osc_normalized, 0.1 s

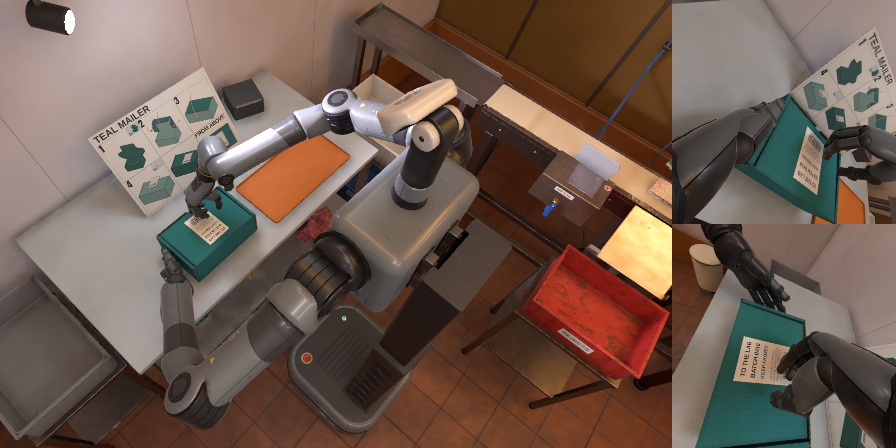R 555 138 992, -15 -23 -96, 36 89 -27, 26, tips 17 25 124, 25 68 124, 6 68 125, -15 69 121. L 489 257 976, 26 -95 -20, -74 -33 59, 28, tips 58 -103 74, 33 -142 97, 6 -153 101, -22 -144 97. Base. Camera -110 472 2156, 27 -42 -87, -74 -67 9

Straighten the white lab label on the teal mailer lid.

[0.000, -0.002, -0.012, 0.007, -0.002, 0.000, 0.46, 0.000, 0.000, 0.000, 0.000, 0.000, 0.000, 0.000, 0.000, 0.000, 0.000, 0.000, 0.000, 0.000, 0.000, 0.000, 0.000, 0.000, 0.000, 0.42, 0.000, 0.000, 0.000, 0.000, 0.000, 0.000, 0.000, 0.000, 0.000, 0.000, 0.000, 0.000, 0.000, 0.000, 0.000]
